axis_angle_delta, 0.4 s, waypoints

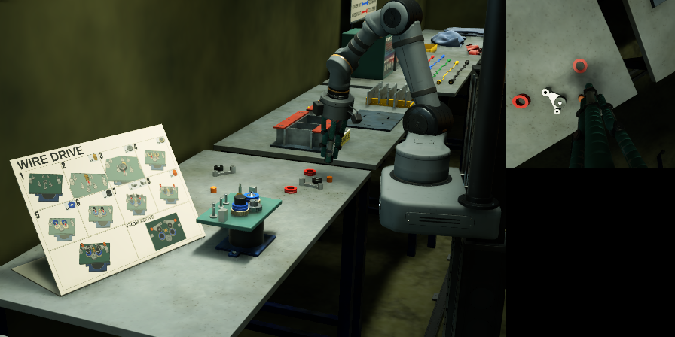R 315 -357 75, 10 -16 -98, 1 -99 16, 27. Base. Camera 181 1736 699, 17 -94 -31, -98 -18 1

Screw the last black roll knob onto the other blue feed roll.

position: 3.7 13.8 4.1; rotation: -0.32 -0.92 0.22 10.5; gripper: 2.2
base: 0.0 0.0 0.0
